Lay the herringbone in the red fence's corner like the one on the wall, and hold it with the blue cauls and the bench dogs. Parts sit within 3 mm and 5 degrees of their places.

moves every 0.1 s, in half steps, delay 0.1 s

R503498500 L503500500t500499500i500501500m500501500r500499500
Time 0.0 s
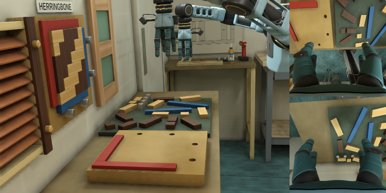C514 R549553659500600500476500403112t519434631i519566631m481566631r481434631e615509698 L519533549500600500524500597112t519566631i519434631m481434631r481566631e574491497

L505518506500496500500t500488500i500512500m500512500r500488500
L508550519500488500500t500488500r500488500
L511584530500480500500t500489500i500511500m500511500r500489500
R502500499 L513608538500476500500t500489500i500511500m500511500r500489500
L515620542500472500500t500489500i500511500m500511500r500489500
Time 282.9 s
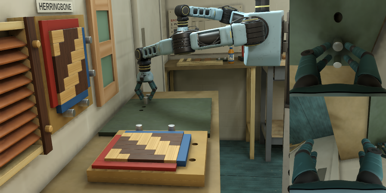C514 R553553722500600500460500408112t519434631i519566631m481566631r481434631e625509749 L497603662500600500402500520030t518523631i519477631m481477631r481523631e542532601

Lm500503501r500496501
Lt500497501i500503501m500503501r500497501
Lt500501500i500499500m500504500r500496500
Lt500498499i500503499m500502499r500497499
Lt500495498i500508497m500506497r500493497
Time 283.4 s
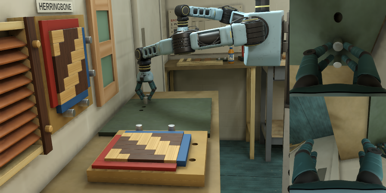C514 R554553722500600500460500408112t519434631i519566631m481566631r481434631e625509749 L497602662500600500402500520023t518520631i519481631m481483631r481518631e542532601

Lt500496499i500507498m500503498r500496498
L503492497m500503499
L503460497
L502424493t500496499i500506498r500499500
L509398472i500507498m500501500
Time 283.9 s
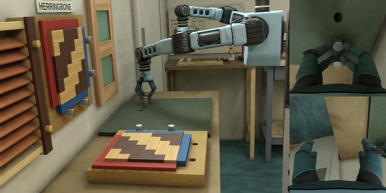C514 R553553722500600500460500408112t519434631i519566631m481566631r481434631e625509749 L497601662500600500402500520021t518519631i519482631m481488629r481513629e541531601

L516394446t500495499m500502500r500498500
L525420410t500494498i500509497m500503499r500497499
L533454381i500510497m500504499r500496499
L538482365t500493498i500512496m500504498r500496498
L540496358t500492497i500513495m500504498r500496498
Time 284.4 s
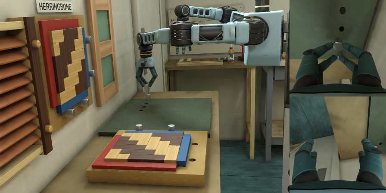C514 R554553722500600500460500408112t519434631i519566631m481566631r481434631e625509749 L500583650499600500402499520020t518519630i519482631m481491628r481510629e538522582

L540500358t500492498
L540502358
L540500358
L540500358
L540500358
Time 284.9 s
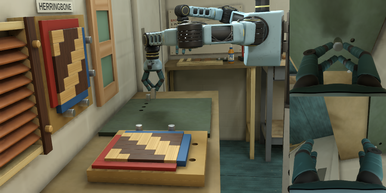C514 R553553722500600500460500408112t519434631i519566631m481566631r481434631e625509749 L508583620499600500402499520020t518519631i519483631m481493627r481508627e544521552

L541502359
L541502359
L541500359
L540500358499500498500
L540500358
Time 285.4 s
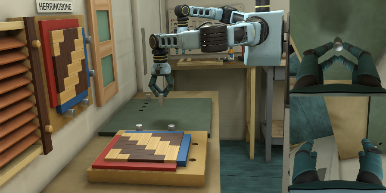C514 R553553722500600500460500408112t519434631i519566631m481566631r481434631e624509749 L516583590499600501402499520020t518518631i519483631m481493627r481508627e562523529

L541502359
Re496500498 L541500359e611516450
L541500359
L541500359
L541500359
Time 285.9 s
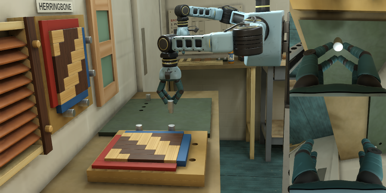C514 R553553722500600500460500408112t519434631i519566631m481566631r481434631e624509749 L523583560499600501402499520020t518518631i519483631m481493627r481508627e586526515

L541500359
L541500359e582508493
L540500358e573512498
L541500359e562512501
L539504363
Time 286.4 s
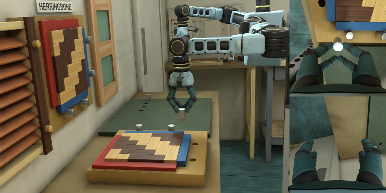C514 R553553722500600500460500408112t519434631i519566631m481566631r481434631e624509749 L531583531499600501402499520020t518518631i519483631m481493627r481508627e606528512

L535518384
L527532409
L517536445
L510530474
L505518493
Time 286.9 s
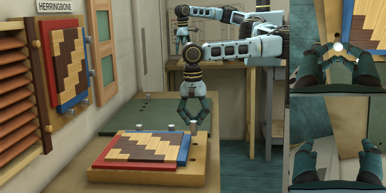C514 R553553722500600500460500408112t519434631i519566631m481566631r481434631e624509749 L538588508500600501402500520020t518518631i519483631m481493627r481508627e614529512

L503512500
hold
hold
hold
L503498500
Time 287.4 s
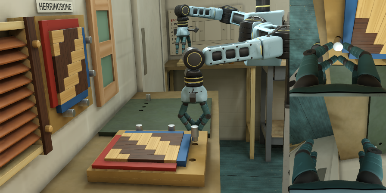C514 R553553722500600500460500408112t519434631i519566631m481566631r481434631e624509749 L538591507500600500402500520020t518518631i519483631m481493627r481508627e614529512

hold
hold
hold
hold
L504498505
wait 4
L501504502
L500512500
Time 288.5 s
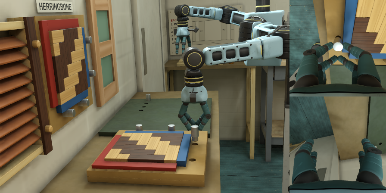C514 R553553722500600500460500408112t519434631i519566631m481566631r481434631e624509749 L538591507500600500402500520020t518518631i519483631m481493627r481508627e614529512

L500518500e494506499
L501520502e494506499
Le496510501
hold
L503500500
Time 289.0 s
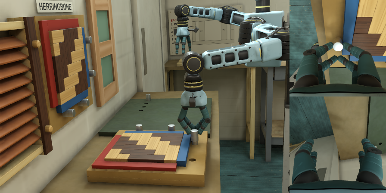C514 R553553722500600500460500408112t519434631i519566631m481566631r481434631e624510749 L537594507500600500402500520020t518519631i519483631m481493627r481508627e614530512

hold
hold
hold
L503504500
L503512500
L504516502
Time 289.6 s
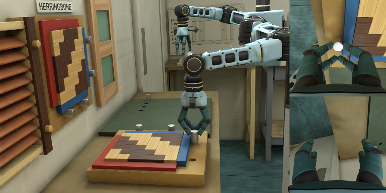C514 R553553722500600500460500408112t519434631i519566631m481566631r481434631e624509749 L538595507500600500402500520020t518519631i519483631m481493627r481508627e614530513

L504514502
L503508500
hold
hold
hold
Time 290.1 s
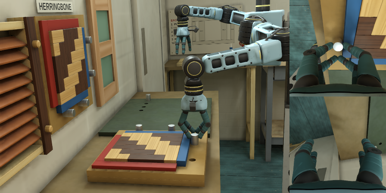C514 R553553722500600500460500408112t519434631i519566631m481566631r481434631e624509749 L538598507500600500402500520020t518518631i519483631m481493627r481508627e613530513

Lt500496499i500506499m500501500r500499500
Lt500499500i500499500m500501500r500501500
Lt500502500i500498500m500498500r500502500
L503494503t500504500i500496500m500495500r500504500
L502468512502504499500t500508500i500493500m500488502r500511502
L497442525502508499500t500506500m500486503r500513503
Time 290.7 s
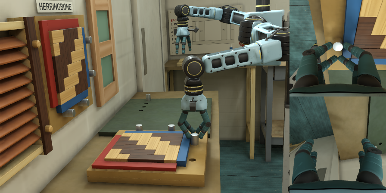C514 R553553722500600500460500408112t519434631i519566631m481566631r481434631e624509749 L538597507500600500402500520025t518521631i519480631m481491627r481509627e613530513

L489444563500518500500t500503500i500496500m500488503r500512503e493494498
L480466600500526500500m500491502r500508502e478500498
L476488627500534500500r500505501
L474496637500536500500
L473500639500538500500r500502500
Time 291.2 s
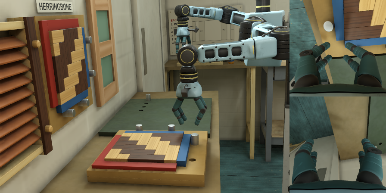C514 R553553722500600500460500408112t519434631i519566631m481566631r481434631e624509749 L535589521500600500405500533036t518526631i519474631m481476631r481524631e610529512

L475500641502538499500
L475500641502538499500m500499500e412496509
L475498641503538500500e404496515
L473498639503538500500e399492522
L473498639503540500500e393490532
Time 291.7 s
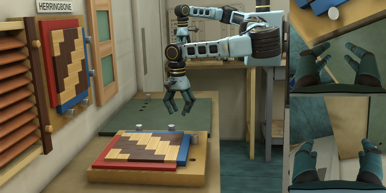C514 R553553722500600500460500408112t519434631i519566631m481566631r481434631e624509749 L528589551501600499418501557036t518526631i519474631m481475631r481526631e594527513

L475498641503538500500
L475498641501538502500
L473498639501538502500
L473500639501538502500
L472500641503538500500
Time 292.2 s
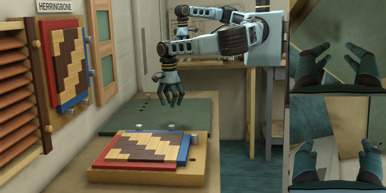C514 R553553722500600500460500408112t519434631i519566631m481566631r481434631e624509749 L522589580501600499438501578036t518526631i519474631m481474631r481526631e571525522

L473498642503538500500e400482599
L472498641501538502500
L473498639501538502500
L473498639501538502500
L473498639503538500500
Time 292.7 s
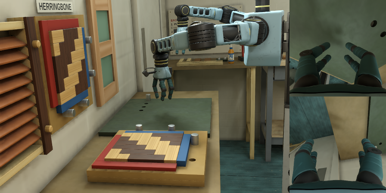C514 R553553722500600500460500408112t519434631i519566631m481566631r481434631e624509749 L516589610501600499462501592036t518526631i519474631m481474631r481526631e550522543

L473498639504538502500
L473498639503538503500
L473500639503538503500
L472498641501540502500
L471498639501538502500
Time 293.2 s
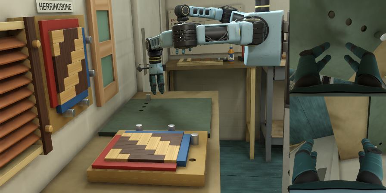C514 R553553722500600500460500408112t519434631i519566631m481566631r481434631e625509749 L510589639501600499489501599036t518526631i519474631m481474631r481526631e539522570

L472498635503538503500
L477498621503534503500
L480500603503528503500
L489506566503518503500
L494512531
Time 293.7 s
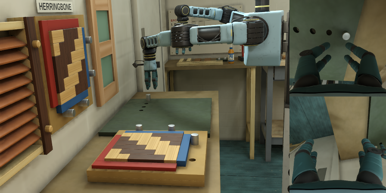C514 R553553722500600500460500408112t519434631i519566631m481566631r481434631e625509749 L504589667501600499515501599036t518526631i519474631m481474631r481526631e541525600

L498514507
L497512497
L499508496
hold
hold
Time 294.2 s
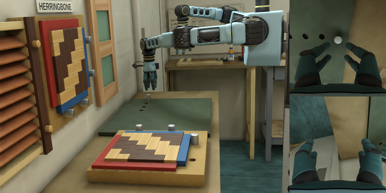C514 R553553722500600500460500408112t519434631i519566631m481566631r481434631e625509749 L503592671500600500519500598036t518526631i519474631m481474631r481526631e543527606

L503498497
hold
hold
L503522497
L504544499
L504558499
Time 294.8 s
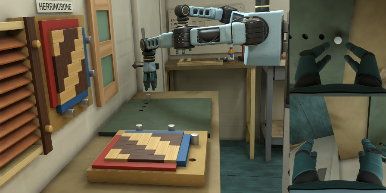C514 R554553722500600500460500408112t519434631i519566631m481566631r481434631e625509749 L503593671500600500519500598036t518526631i519474631m481474631r481526631e543527606

L504552499
L503532497
hold
L502502496
hold
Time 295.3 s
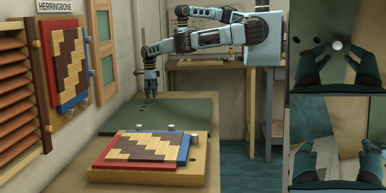C514 R553553722500600500460500408112t519434631i519566631m481566631r481434631e625509749 L504602671500600500519500598036t518526631i519474631m481474631r481526631e544532607

hold
hold
hold
L502498493
hold
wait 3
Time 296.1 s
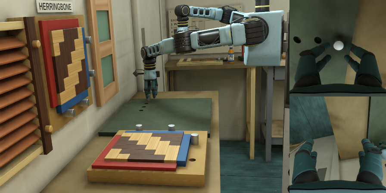C514 R554553722500600500460500408112t519434631i519566631m481566631r481434631e625509749 L504602671500600500519500598036t518526631i519474631m481474631r481526631e544532607

Lt500488500i500511500m500511500r500489500
Lt500497500i500505499m500504500r500496500
Lt500497500i500504500m500503500r500497500
Lt500499500i500505500m500504500r500496500
Lt500499500
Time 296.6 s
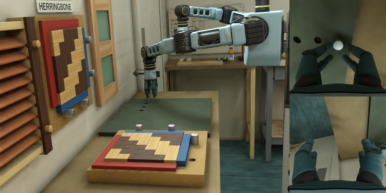C514 R554553722500600500460500408112t519434631i519566631m481566631r481434631e625509749 L504602671500600500519500598025t518521631i519480631m481479631r481520631e544532607

Li500505500m500504500r500496500
Lt500498499i500502499m500501499r500499499
Lt500494498i500507497m500505498r500495498
Lt500490497i500511495m500510496r500490496
Li500513495m500510496r500490496
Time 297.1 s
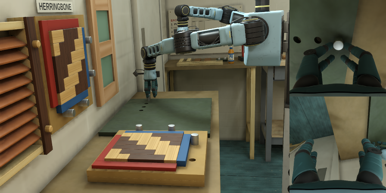C514 R554553722500600500460500408112t519434631i519566631m481566631r481434631e625509749 L504602671500600500519500598021t518520631i519483631m481486630r481514630e544532607

L503480497t500491497
L502446496i500513495
L503412485m500502500r500498500
L507394464
L513406433
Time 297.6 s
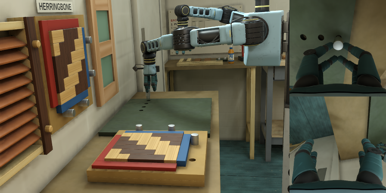C514 R553553723500600500460500408112t519434631i519566631m481566631r481434631e625509749 L504593670500600500519500598020t518519630i519483631m481493627r481507627e543528605

L517436399e477458385
L519468374e483470367
L522490362
L525498359
L525500359
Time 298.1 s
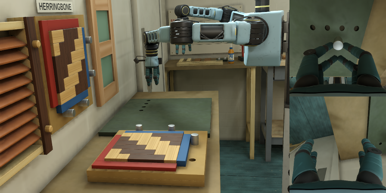C514 R553553722500600500460500408112t519434631i519566631m481566631r481434631e625509749 L507583648499600501519499598020t518519630i519483631m481493627r481507627e538520580

L525500359
L524500360
L524500360
L524500360
L524500360
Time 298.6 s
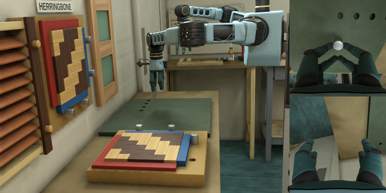C514 R553553722500600500460500408112t519434631i519566631m481566631r481434631e625509749 L512583619499600501519499598020t518519630i519483631m481493627r481507627e544520552

L524500360
L524500360
L524500360
L525500362499502498500
L525500362
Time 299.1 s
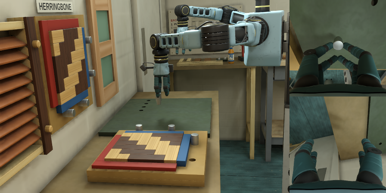C514 R553553722500600500460500408112t519434631i519566631m481566631r481434631e624509749 L516583589500600501519499598020t518519630i519483631m481493627r481507627e561523530

L524500360
L525500359
L524500360e594516460
L525498362e590520469
L525498362
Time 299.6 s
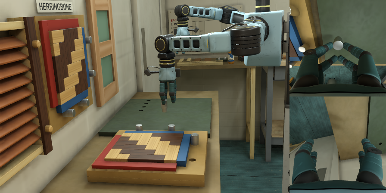C514 R553553722500600500460500408112t519434631i519566631m481566631r481434631e624509749 L521583560500600501520499598020t518519630i519483631m481493627r481507627e582525517

L525500362
L527500361
L525500362e561512492
L525498362
L525500362
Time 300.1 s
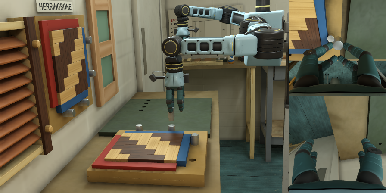C514 R553553722500600500460500408112t519434631i519566631m481566631r481434631e624509749 L525583531500600501520499598020t518519630i519483631m481493627r481507627e599529512

L525500362497500500500
L527500361e520504499
L525498362
L525498362
L525498362
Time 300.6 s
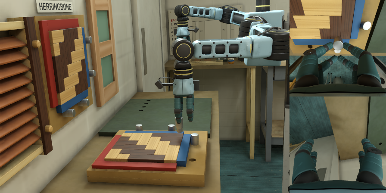C514 R553553722500600500460500408112t519434631i519566631m481566631r481434631e624509749 L530583502500600501520499598020t518519630i519483631m481493627r481507627e606530512

L525498362e480496501
L524508376e473500501
L520522397
L513532430
L508530463
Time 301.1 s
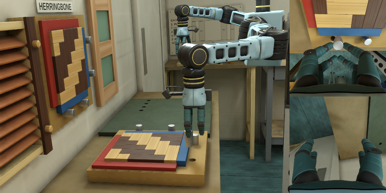C514 R553553722500600500460500408112t519434631i519566631m481566631r481434631e624509749 L534585476500600502520498598020t518519630i519483631m481493627r481507627e602529512

L504522486
L505514496
L503508500
hold
hold
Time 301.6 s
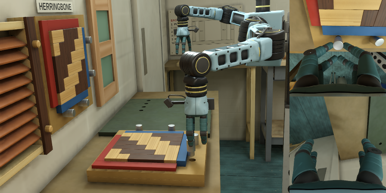C514 R553553722500600500460500408112t519434631i519566631m481566631r481434631e624509749 L535590472500600500520500598020t518519630i519483631m481493627r481507627e600529512

hold
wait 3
L504496505
hold
hold
L504498502
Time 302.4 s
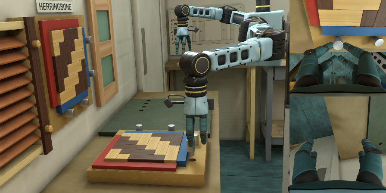C514 R553553722500600500460500408112t519434631i519566631m481566631r481434631e624509749 L535590473500600500520500598020t518519630i519483631m481493627r481507627e600529512

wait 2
L507504499
L512508498
L512510498
L508510501
L504514502
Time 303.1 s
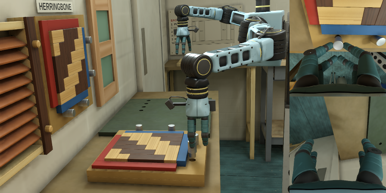C514 R553553722500600500460500408112t519434631i519566631m481566631r481434631e624509749 L536591472500600500520500598020t518519630i519483631m481493627r481507627e601530512

L504516502
L503512500
hold
hold
hold
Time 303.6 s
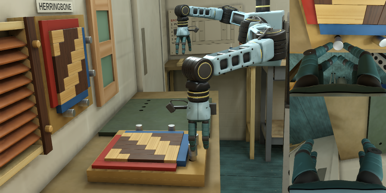C514 R553553722500600500460500408112t519434631i519566631m481566631r481434631e624509749 L536594473500600500520500598020t518519630i519483631m481493627r481507627e601530512

L500490500
L500480500
L500480500
hold
L504492502
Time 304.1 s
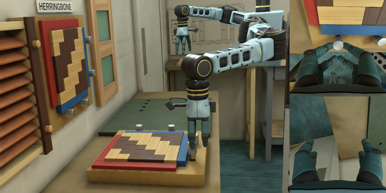C514 R553553722500600500460500408112t519434631i519566631m481566631r481434631e624509749 L536592472500600500520500598020t518519630i519483631m481493627r481507627e601529512

hold
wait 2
L501498502498500501500
L500500503
L500502503
L501506502
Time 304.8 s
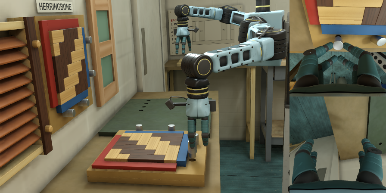C514 R553553722500600500460500408112t519434631i519566631m481566631r481434631e624509749 L536591472500600500520500598020t518519630i519483631m481493627r481507627e601529512

L501512502
L503516500
L503512500
hold
hold
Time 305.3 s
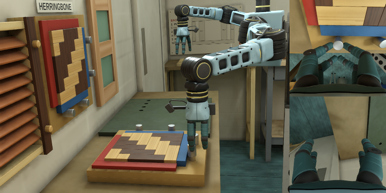C514 R553553722500600500460500408112t519434631i519566631m481566631r481434631e624509749 L535594472500600500520500598020t518519630i519483631m481493627r481507627e600529512

Lt500493498i500514495
hold
hold
L503504500
L504512502e494512499
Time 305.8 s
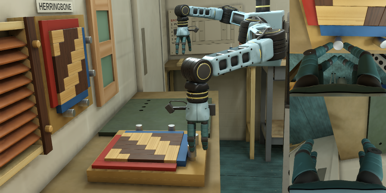C514 R553553722500600500460500408112t519434631i519566631m481566631r481434631e624509749 L535594472500600500520500598020t518519630i519483631m481493627r481507627e600529512

L503516503e498510501
L503514503
L501508502
L501502502
hold
